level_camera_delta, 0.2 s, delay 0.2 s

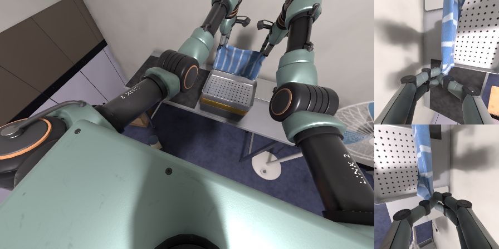R 356 357 563, 14 91 38, 34 -41 85, 0, tips 0 -8 144, 12 1 146, -12 2 146. L 176 355 634, 15 91 38, -34 41 -84, 0, tips 0 8 144, 12 0 145, -12 -2 145. Base. Camera 1519, 0 89 45, 100 0 0

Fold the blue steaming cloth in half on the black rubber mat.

R497500503500500500500t500524486i500480489m500481489 L497501503500500500500t500477487i500518489m500518490 B492484498
